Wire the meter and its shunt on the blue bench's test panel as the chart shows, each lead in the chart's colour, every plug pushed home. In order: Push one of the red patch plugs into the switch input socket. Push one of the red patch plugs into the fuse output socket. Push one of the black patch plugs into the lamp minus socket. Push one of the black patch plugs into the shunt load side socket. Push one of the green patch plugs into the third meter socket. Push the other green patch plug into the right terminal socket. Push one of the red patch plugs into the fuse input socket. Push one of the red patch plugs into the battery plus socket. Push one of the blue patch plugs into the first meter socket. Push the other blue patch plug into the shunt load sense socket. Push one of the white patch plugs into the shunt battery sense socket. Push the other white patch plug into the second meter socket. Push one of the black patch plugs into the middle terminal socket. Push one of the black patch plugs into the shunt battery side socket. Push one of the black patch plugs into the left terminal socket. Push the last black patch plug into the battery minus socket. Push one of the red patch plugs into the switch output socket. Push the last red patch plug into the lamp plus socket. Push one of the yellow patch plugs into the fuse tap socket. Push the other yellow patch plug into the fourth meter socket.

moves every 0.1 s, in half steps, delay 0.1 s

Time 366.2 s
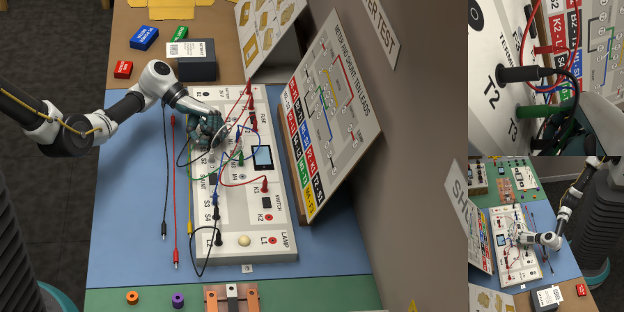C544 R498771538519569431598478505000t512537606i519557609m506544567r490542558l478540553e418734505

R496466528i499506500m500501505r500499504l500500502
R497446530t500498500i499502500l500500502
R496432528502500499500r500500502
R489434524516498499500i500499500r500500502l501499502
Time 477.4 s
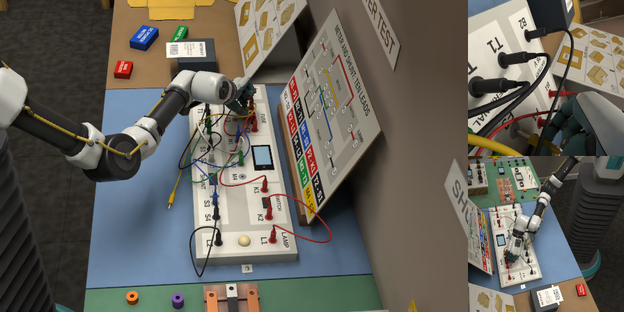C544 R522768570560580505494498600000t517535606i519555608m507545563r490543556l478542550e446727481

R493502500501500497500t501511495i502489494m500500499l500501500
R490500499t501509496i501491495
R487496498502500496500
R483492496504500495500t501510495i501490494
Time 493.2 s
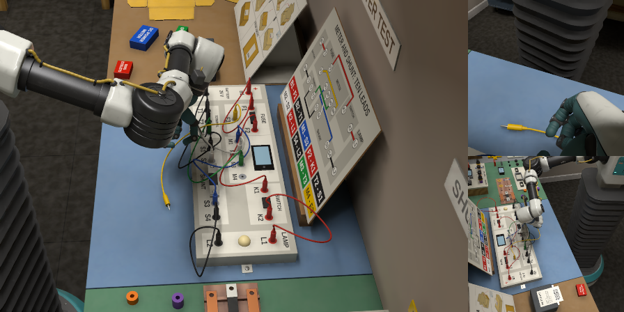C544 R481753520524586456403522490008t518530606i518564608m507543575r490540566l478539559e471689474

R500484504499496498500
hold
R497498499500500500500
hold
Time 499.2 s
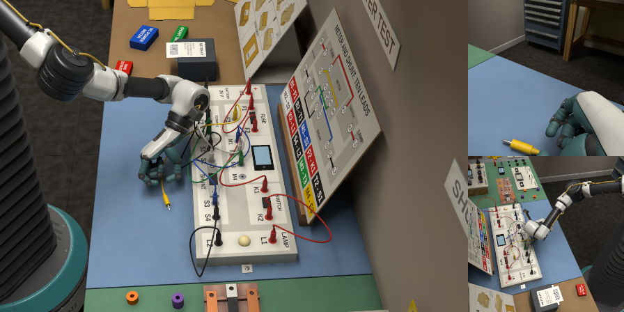C544 R470776508516584448405498468008t518530606i518564608m507543575r490540566l478539559e420701520

R497494502
hold
hold
hold
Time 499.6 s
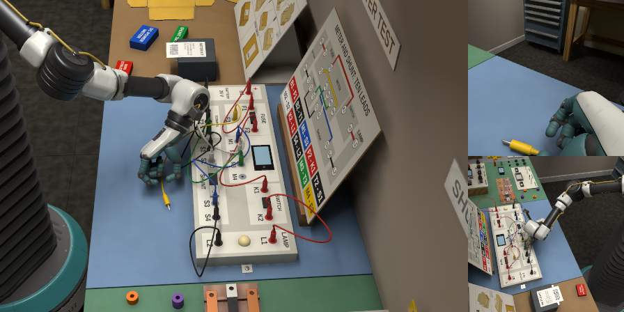C544 R470776509516584448405498468008t518530606i518564608m507543575r490540566l478539559e420700520

R503508482500498500500
R509524461500496500500
R508530464500496500500
R503526482
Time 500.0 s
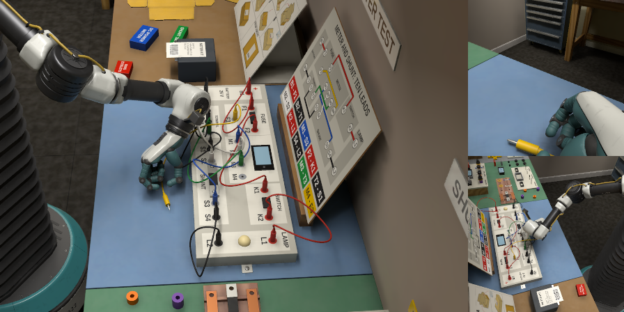C544 R471778505516584448406498467008t518530606i518564608m507543575r490540566l478539559e419704521

R499518494
R496512500
hold
hold
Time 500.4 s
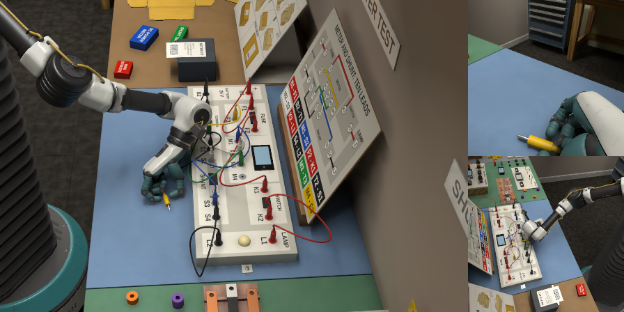C544 R472783502517584448406497466008t518530606i518564608m507543575r490540566l478539559e417710525

hold
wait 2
Rt499504500i500495500
hold
hold
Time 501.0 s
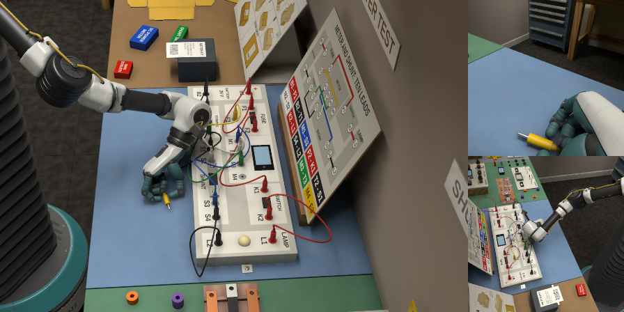C544 R472784502517584448406498466006t518532606i518562608m507543575r490540566l478539559e417710525

Rt500503500i501495500
Ri501495500
Rt499498500i500499500
Rt500503498i501496497m500500498r500500499
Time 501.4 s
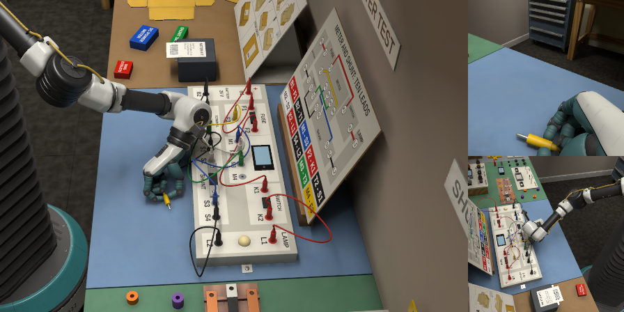C544 R472783502517584448406498466001t518534607i519557609m507543575r490540566l478539559e417710525

Rt500507496i501492495m500500497r500500497l501500498
Rt500509497m500500497
R497496502t500505498i501495498m500500497r500500497l501501497
Rt500503499i501496499m500500497r500500497
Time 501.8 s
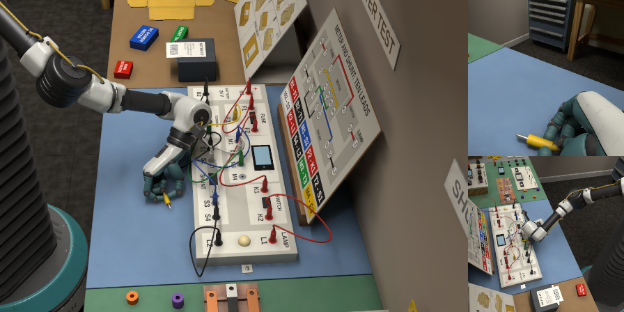C544 R472784502517584448406498466000t518535606i519556607m507543572r490540564l479539557e417710525

Rt500505498i501495498m500500497r500500497l501500498
R497492502t500506498i501494497m500500497r500500497l500500498
R497484502t500507497i501493496m500500497r500500497l500500498
R498476501t500506497i501494497m500500497l500500498
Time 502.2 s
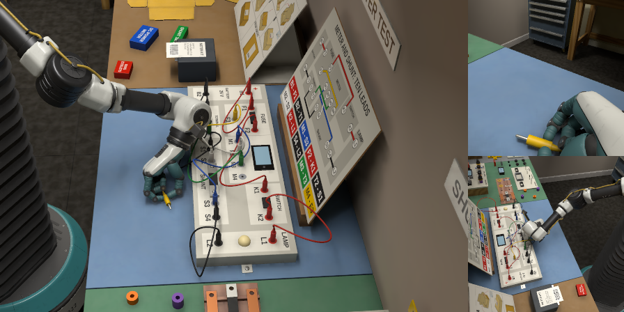C544 R472783502517584448406498466000t518535606i519556608m507543568r490540560l479540554e417710525

R498468501t501504498i501496498m500500497r500501497l500501498
R497466499r500501498l500501498
R497466502m500501498
R497472502r500502499
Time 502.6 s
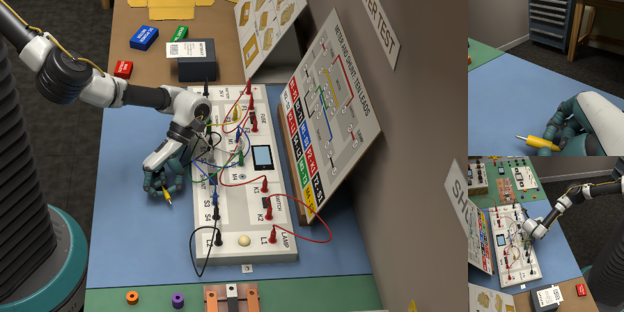C544 R472779502517584448406498466000t518535606i519556608m507543565r490541557l478541552e419704521

hold
hold
hold
R496482500497508499500t500505498i500495498
R497466499493518497500t501508497i501492496
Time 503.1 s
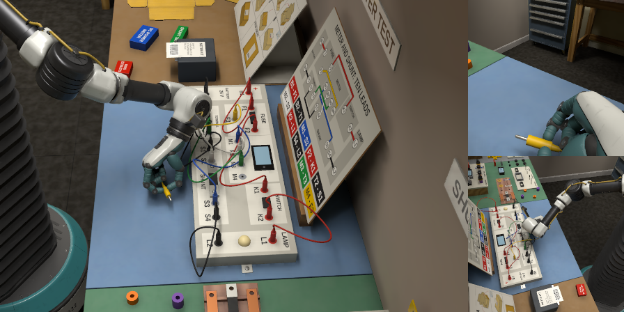C544 R472776502517584448406498466001t518535606i519556608m507544564r490542557l478541552e420700519

R500450500491528494500t500508496
R501440502490534492500t501509496i502491495m500501499
R500434504488538491500r499501499l500501499
R503434505486540490500
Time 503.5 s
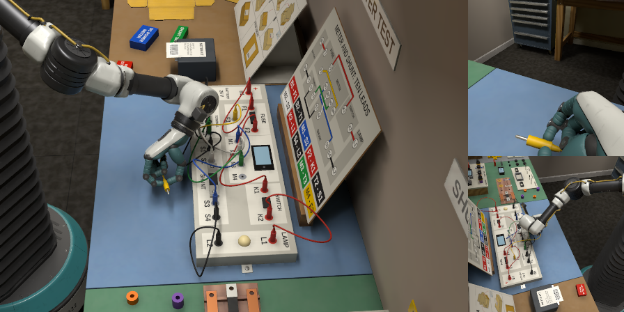C544 R472769502511581442402500482000t517535606i519556608m507545563r490542557l478541552e423695520

R504440507489538486500
R507444507489536483500
R511448507488536481500
R511456507490536480500
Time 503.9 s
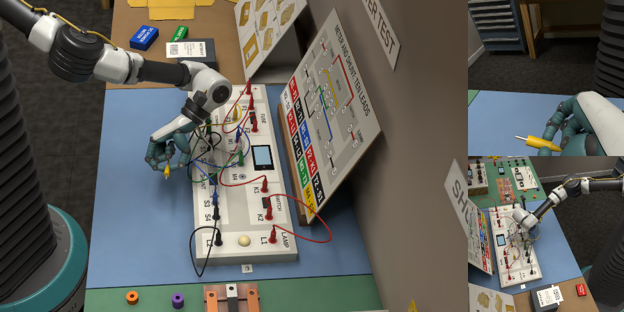C544 R474758502501575434401508507001t517535606i519556608m507545563r490543556l478542551e427689523

R513464506491534478500
R515466505490532476500
R515472505491532475500
R517476504491532475500
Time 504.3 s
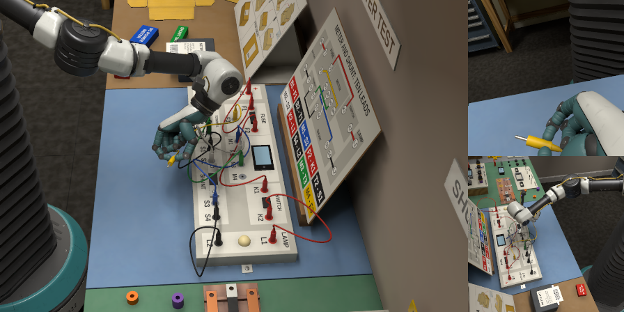C544 R478751503496571430407523529001t517535606i519556608m507545563r490543556l478542551e429688525

R517480504492532472500
R517486504493530474500
R518486503492530472500
R517490504492530472500
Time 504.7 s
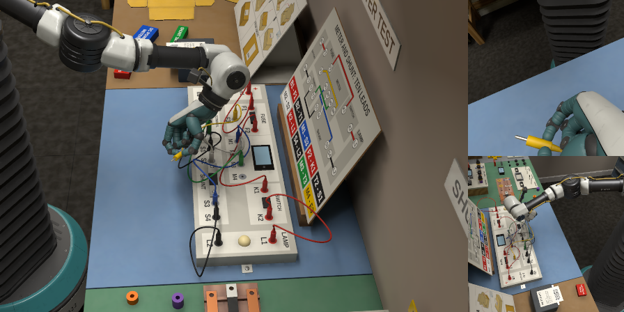C544 R482747503492568427421541546001t517535606i519556608m507545563r490543556l478542551e431687528

R517490504490530473500
R517492504493530474500
R517494504493532474500
R518494503492530472500
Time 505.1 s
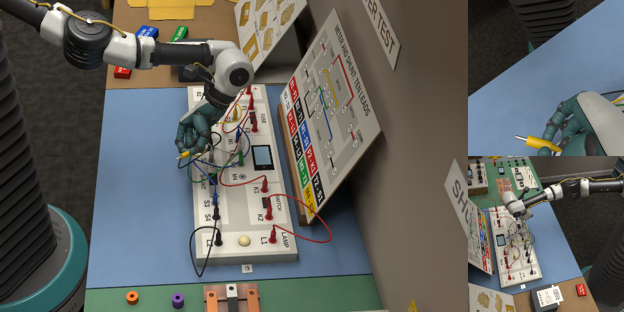C544 R487747503489566426441556559001t517535606i519556608m507545563r490543556l478542551e432687531

R518494503492530472500
R520492502492530472500
R518494503493532474500
R517496504493532474500
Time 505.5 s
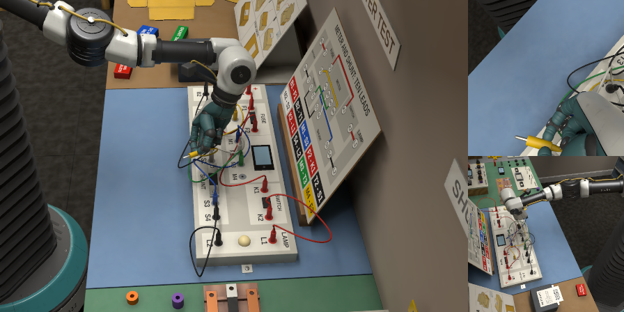C544 R493746503485564425467568565001t517535606i519556608m507545563r490543556l478542551e433687533

R518494503491532475500
R518494503490530473500
R519494504493530474500
R518494503492530472500
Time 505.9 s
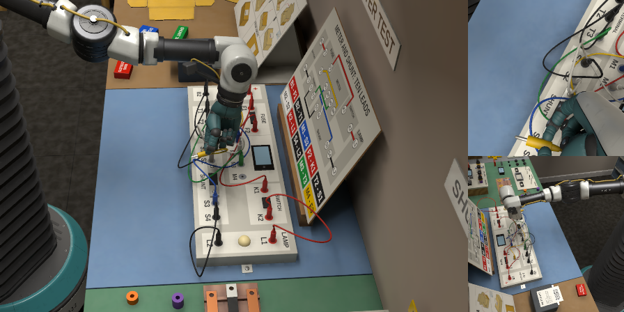C544 R498746503479564426494575566001t517535606i519556608m507545563r490543556l478542551e434687536

R518494503493532474500
R518496503493530474500
R518496503493530474500
R520498502492530472500
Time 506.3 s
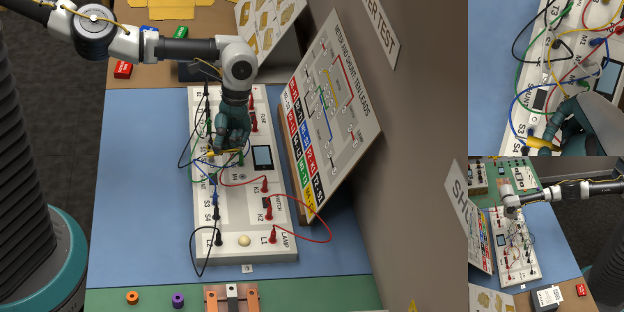C544 R503746503475565428521576561001t517535606i519556608m507545563r490543556l478542551e435687537

R518498503494532471500e495502489
R518500503494532471500e493504485
R515500502492530472500e493506485
R515504502492530472500e494508490
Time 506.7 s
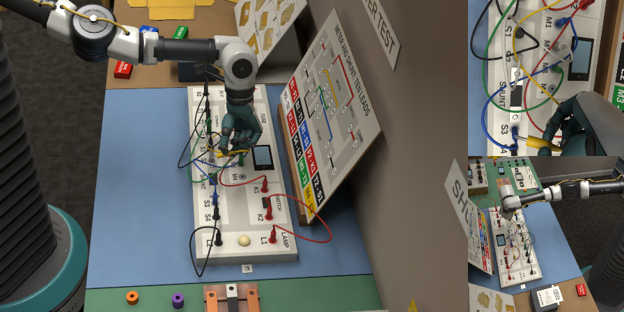C544 R508747503472566430547573550001t517535606i519556608m507545563r490543556l478542551e434687535

R514502503494530471500e494508487
R513504502496530472500e493506488
R511508503496530472500
R509510504494532471500
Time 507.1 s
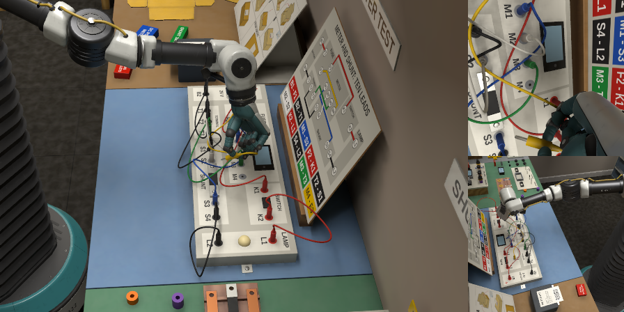C544 R513749503470569434569564535001t517535606i519556608m507545563r490543556l478542551e433688532

R507510503494532471500t501511495i501489494
R504512502495530470500t502513494i502488493
R504512502495530470500t502515492i503486491
R502514503495530470500t502517491i503485490
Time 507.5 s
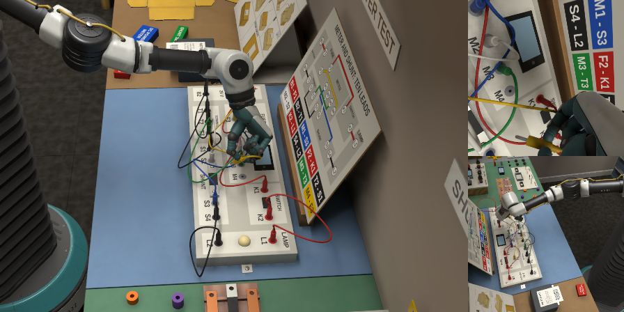C544 R516752504470572437585550517001t517535606i519555608m507545563r489543556l478542551e431689529

R498516504497530469500t503519489i504483488
R497516502497530469500t503520488
R494516501497530469500i504482487
R492518505499530468500t502516491i503485490
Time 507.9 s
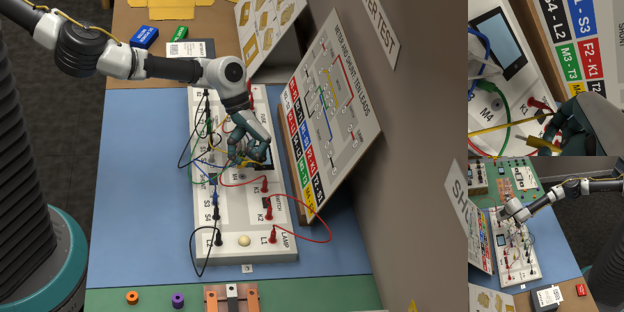C544 R517756504474576441595531498000t517535606i519555608m507545563r489543556l478542551e428690525

R488516507499528468500t501511495i502490494m500500499r500501499
R485516507500526467500t501509496i502491495
R487514506502524468500
R486512504502520473500t501510495
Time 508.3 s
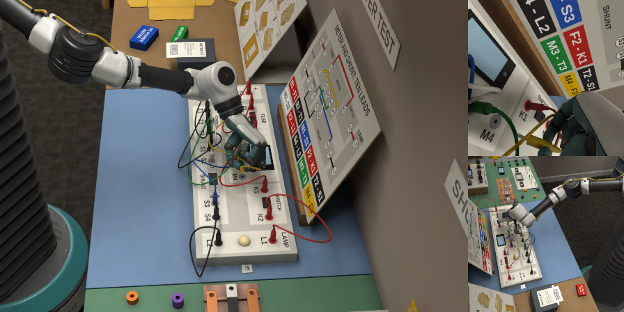C544 R517761505480581445597510480000t517535607i519555609m507545562r490544555l478542551e426691522

R489508505502514480500
R490504504500508486500
R493508500502506492500
R492516498
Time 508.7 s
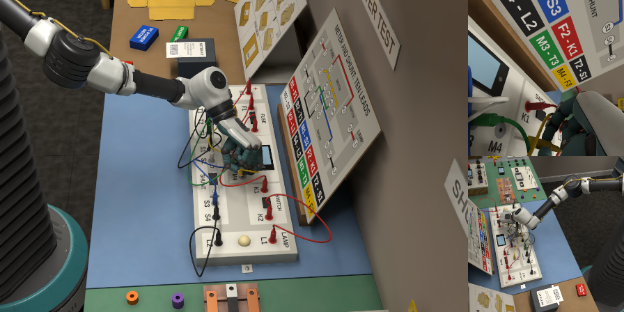C544 R516764506487584448595496470000t517535607i520556609m507545562r490544555l478542551e424693520

R492518495
R491514494
R494506494
hold
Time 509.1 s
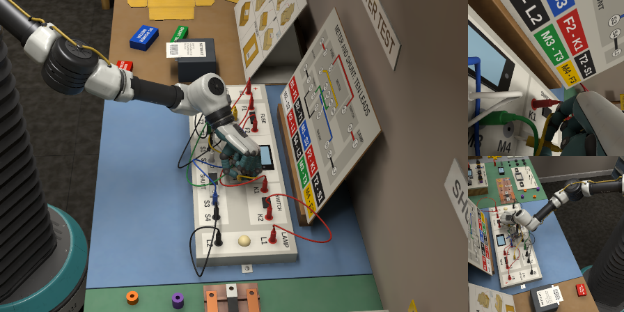C544 R515768505487585449595495468000t517535607i520556609m507545562r490544555l478542551e423698521

Rt502512494i501489493m500500501r500499501
Rt503514493i502487492
Rt503515491i502486490
Rt502511494i500490494r500501499
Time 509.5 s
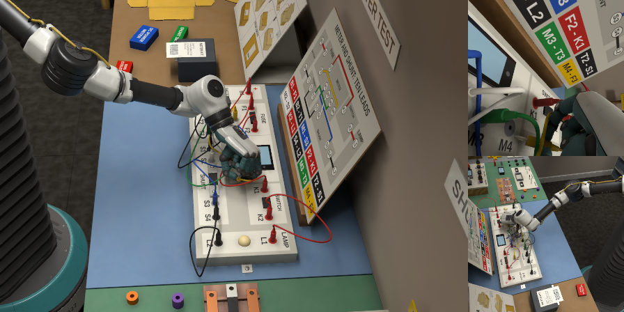C544 R515768505487585449595495469000t516535607i520555609m507545562r490543556l478542551e422699522

Rt502512494i502489493
R496492505494500501500t503514492i503486491
R499488510486498504500t502510495i502490494m500500499
R501488516485498507500i498491495
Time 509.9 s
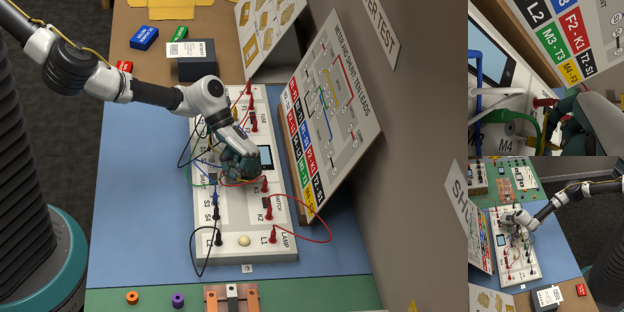C544 R515768505487584448595495469000t516535607i522555608m507545563r490544555l478542551e422699522

R499492517
R497498514
R495502508497500499500
hold
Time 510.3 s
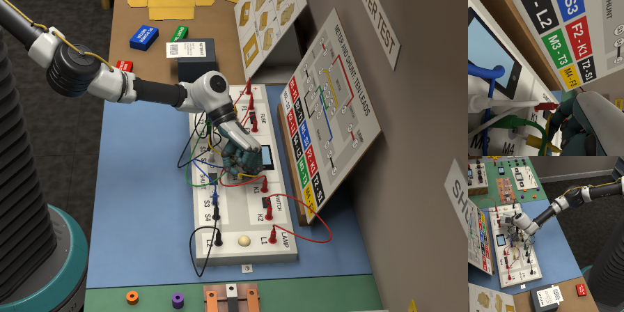C544 R516768507485580442595496470000t517535607i519555609m507545562r490544555l478542551e423704527

R496500505
R497498507m500500501
R497496511497500499500
R498492513493498500500
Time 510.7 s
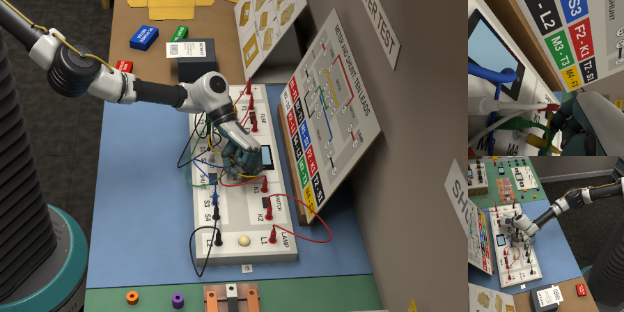C544 R516769508485580442595496470000t517535607i519555609m507545562r490544555l478542551e422706529

R501490516493498500500t502511495i502489494
R500492519491498501500t502513493i502488492
R501494521491498501500t502515492i502486491
R499498522491498501500t503516491i502484489
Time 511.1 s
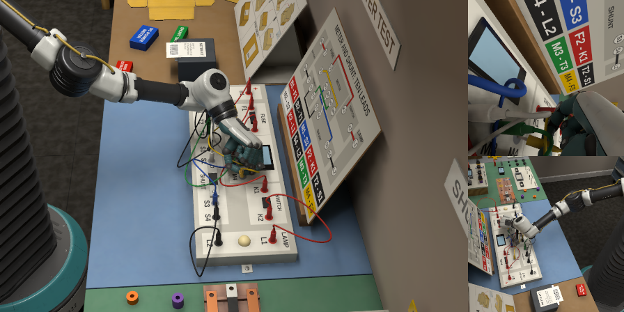C544 R517767510486577438596494471000t517535607i520556609m507545563r490544555l478542551e423708533

R499498522491498501500t503518489i502483487
R499500517493498500500t504520488i504481486
R498500513496498500500
hold
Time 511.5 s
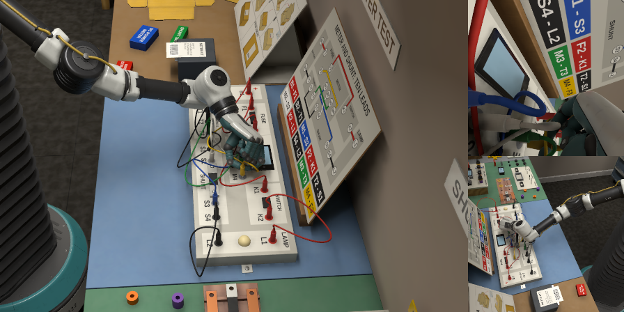C544 R518767513486573433596493473000t516535607i518556609m507545563r490544555l478542551e423711538

hold
hold
hold
hold
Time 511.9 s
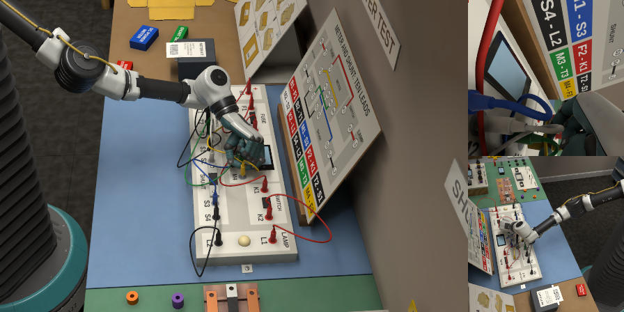C544 R518767513487573433596493473000t516535607i518556609m507545563r490544555l478542550e423712539

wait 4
R496500505494500499500t505527481i506475479r500499501
R495502508488500496500t506529478i507473476
R494504509489500493500i507473475
R494506509495500492500i507472475
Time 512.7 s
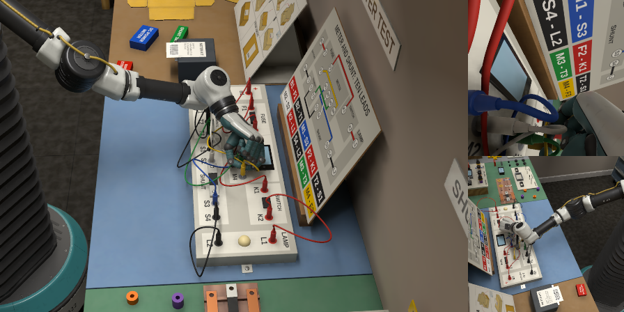C544 R518767514487570430596491474000t515536607i518556610m507545563r490543556l478542551e423713541

R496508505496496490500t507529477
R495510503498490489500i508471474
R492514503498480489500
R494518501500472493500
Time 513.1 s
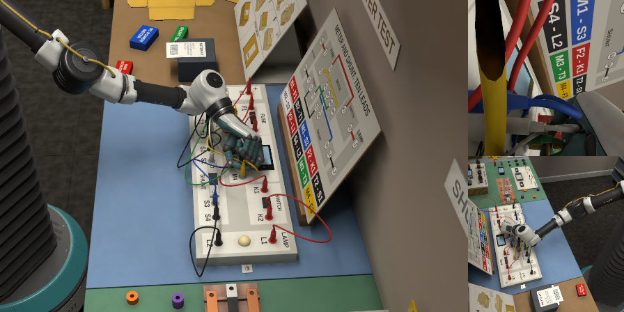C544 R518769514493568427596484477000t515537606i518557610m507545563r490543556l478542551e421715541

R496520500501466497500
R494522499502464499500
R496520500500466500500
R494518501501470502500
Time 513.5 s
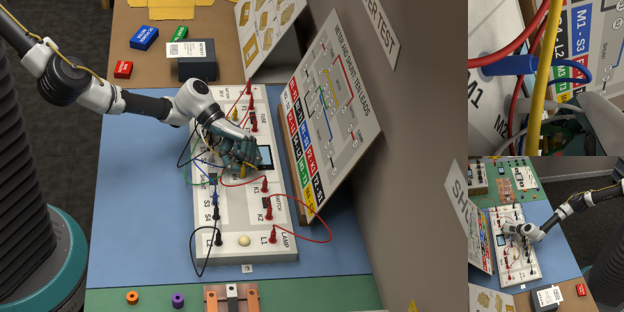C544 R518770514511568427598481497000t514538605i518558610m507545563r490543556l478542551e417712527

R497518502501480502500t508527480
hold
hold
hold
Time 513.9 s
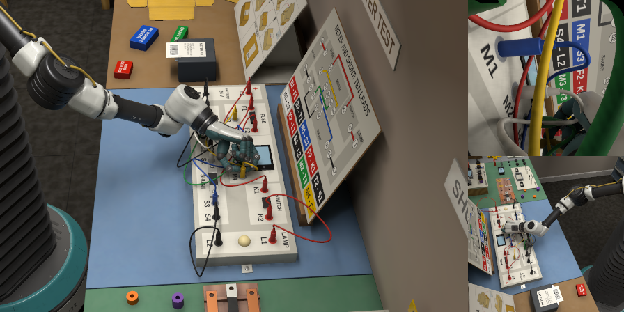C544 R518771514522567429597480511000t514539604i518559610m507545563r490543556l478542551e415708521

R498506501t508524484i507471477m500499501l500499501
R497498502t506511496i504484488m500499505r500500503l501498503
R496494505t504495501i500501496m500499506r500497505l501498506
R495492510t503489503i499509498m500498508r500498505l501498507
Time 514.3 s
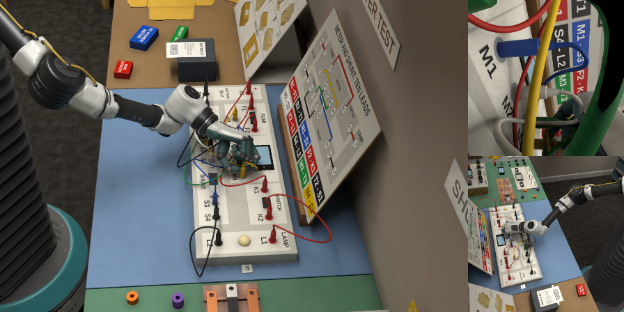C544 R518771514521568430598481511000t514537605i518558610m507544566r490542558l478541553e415707520

R492480521t503488503i499510498m499500508r500499504
R490462530t501491502m499500507r500500504l500499503
R494442532t501497499i500502500m499501505l500500502
R495428529t500500498r500500502
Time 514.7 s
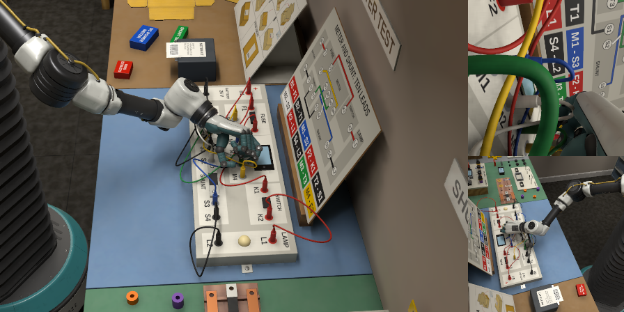C544 R517767518521568430598481511015t517526608i517568607m506543575r490540564l478539559e417703517

R496424519494506499500m500500499r500500502
R496426509489512497500t500501499
R496438505487514498500e544418529
R496460505e529446524
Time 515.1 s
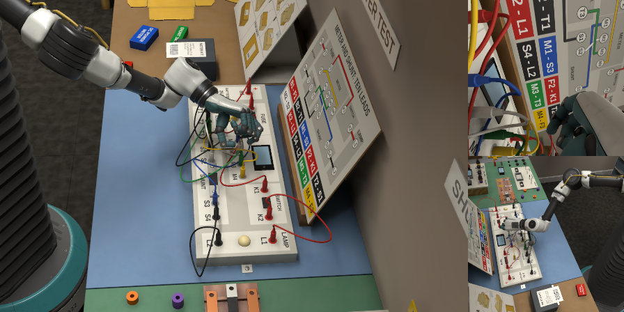C544 R517754521519564426598480508014t517526606i517567608m506543575r490540566l478539560e425684516

Re512480511
hold
hold
hold
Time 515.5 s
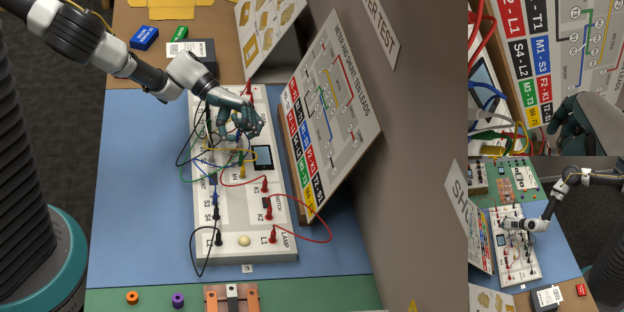C544 R517751522517563424598480506014t517527606i518567608m506543575r490540566l478539560e428677520

R493488504498500497500e493516493
R490482511496502493500e483538487
R486484523496502493500
R482488535496502493500
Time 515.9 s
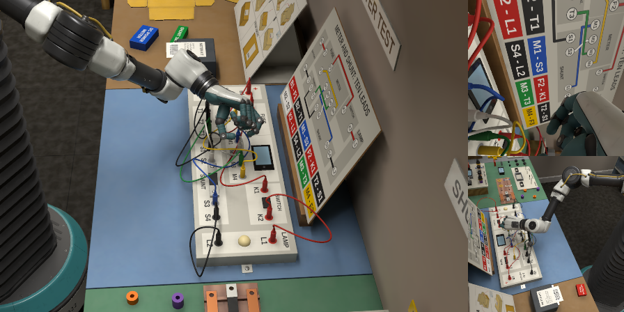C544 R516750523518561423597478505014t517527606i518567608m506543575r490540566l478539560e427680518

R478492544497502495500
R473486562496502493500
R462478583497502492500
R443472590499496491500
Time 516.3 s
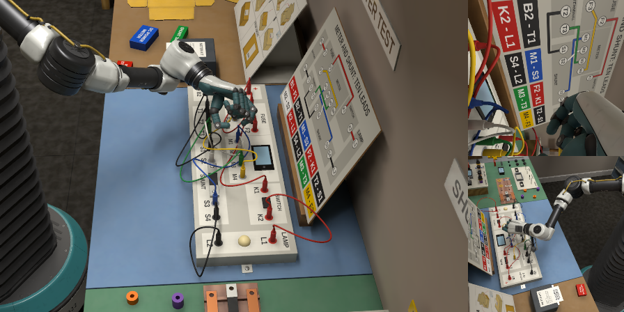C544 R512748532520559422596474505014t517527606i518567608m506543575r490540566l478539560e422696518

R424474575500488493500
R411476565500484493500
R407478567500486493500
R405478571502486492500
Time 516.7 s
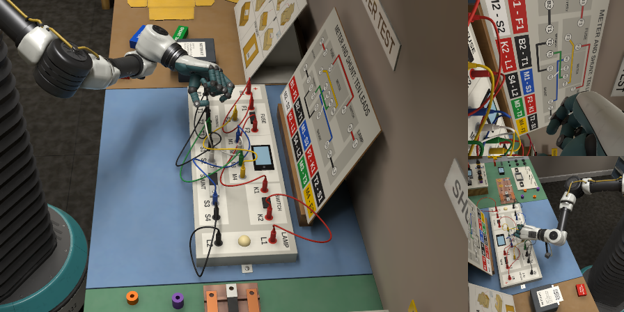C544 R498743548529558424594468512014t517527606i518567608m506543575r490540566l478539560e420697517

R404478565505484492500
R406478556504482495500
R412478548505482497500
R431482536506486499500
